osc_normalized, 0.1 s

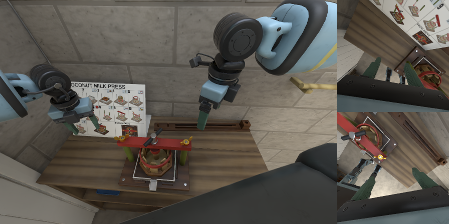R 370 -217 339, 0 0 -100, 60 -80 0, 102. L 521 195 229, 0 0 -100, 8 -100 0, 64. Base. Head -16 45. Camera 144 -22 618, 68 -19 -71, -27 -96 0

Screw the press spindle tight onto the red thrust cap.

done
